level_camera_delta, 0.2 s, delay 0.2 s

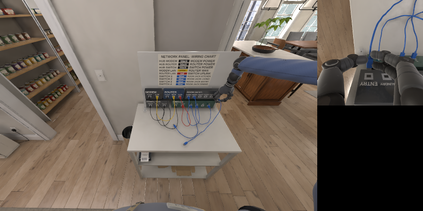R 546 621 733, -1 100 9, -100 -2 3, 7, tips 0 -17 158, 15 9 160, -15 16 160. Base. Head 0 42. Camera 813, 0 67 74, 100 1 0

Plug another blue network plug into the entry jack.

R501500522497497500493t500512493i500489494m500490495 B500500500 E501500
